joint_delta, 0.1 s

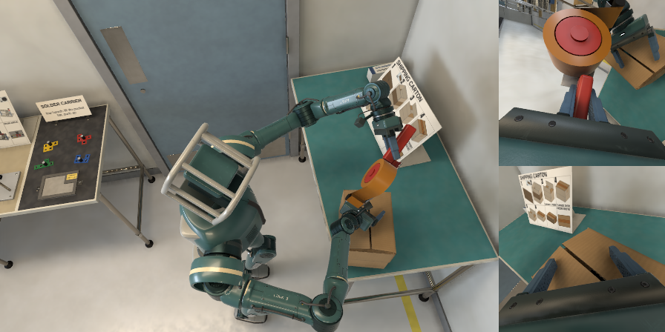R joints 90 16 -105 96 -148 32 69, 538 123 214, 56 66 -50, 76 -65 -1, 98. L joints 86 37 -40 73 -78 89 -126, 575 173 474, 29 -75 -60, -12 59 -80, 21. Torso joints 448. Base. Camera 276 -472 1468, -14 51 -85, 99 8 -11

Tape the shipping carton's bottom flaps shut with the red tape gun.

R474495508503464532518499 L485462470572396377482479
